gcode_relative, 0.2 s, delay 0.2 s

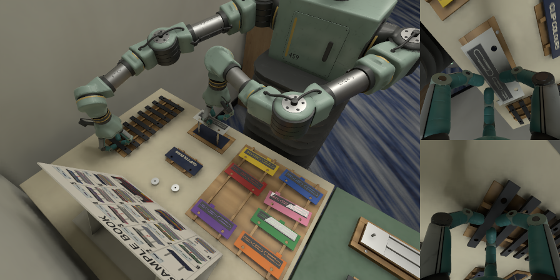R 616 -416 3, -9 0 -100, -99 -5 9, 20, tips 0 -19 132, 14 11 132, -14 11 131. L 336 -184 76, 7 0 -100, 100 5 7, 25, tips 0 26 133, 15 -11 131, -14 -11 131. Base. Camera 820 204 708, -49 -41 -77, -65 76 1

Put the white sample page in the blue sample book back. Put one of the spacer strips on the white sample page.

T1 G91 G1 X0.0 Y0.0 Z0.0 A0.0 B0.0 C0.0 S5.0
T2 G91 G1 X0.0 Y0.2 Z-3.2 A0.0 B0.0 C0.0 S10.1
